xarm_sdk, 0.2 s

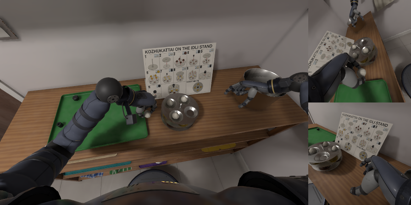R 463 -419 152, -19 46 -87, 92 39 0, 52, tips 15 1 124, 15 92 126, 6 44 74, -9 40 66, -21 39 60. L 389 9 179, 0 1 -100, -44 90 1, 14, tips 14 -26 124, 15 -66 125, 7 -45 64, -10 -42 58, -22 -41 52. Base. Head -3 55. Camera 122 -4 641, 57 -3 -82, -6 -100 0
right.set_servo_cartesian([463.2, -418.6, 151.9, 179.9, -29.9, 112.8])
right.set_gripper_position(460)
right.move_thumb(15.4, 0.8, 124.1)
right.move_index(15.4, 91.9, 125.5)
right.move_middle(6.1, 43.5, 74.5)
right.move_ring(-9.5, 40.0, 66.4)
right.move_little(-21.3, 39.0, 60.0)
left.set_servo_cartesian([389.4, 8.6, 179.5, 179.6, 0.0, -153.6])
left.set_gripper_position(128)
left.move_thumb(14.5, -25.9, 124.4)
left.move_index(14.8, -66.2, 124.9)
left.move_middle(6.6, -44.5, 64.3)
left.move_ring(-10.4, -41.5, 57.7)
left.move_little(-21.7, -41.3, 52.1)
base.move(0.0, 0.0, 0.0)
head.move(-3.4, 55.0)

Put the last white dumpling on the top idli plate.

right.set_servo_cartesian([463.0, -418.5, 152.0, 179.8, -30.0, 112.8])
right.move_thumb(14.8, 0.9, 124.3)
right.move_index(15.4, 92.1, 125.5)
right.move_middle(6.1, 43.5, 74.8)
right.move_little(-21.1, 39.0, 60.2)
left.set_servo_cartesian([396.6, -42.2, 189.4, 179.9, 0.0, -153.7])
left.set_gripper_position(1)
left.move_thumb(15.0, -32.6, 123.1)
left.move_index(15.5, -60.3, 123.5)
left.move_middle(6.5, -44.7, 65.0)
left.move_ring(-10.5, -41.7, 57.5)
left.move_little(-21.4, -41.3, 52.0)
base.move(0.0, 0.1, 0.0)
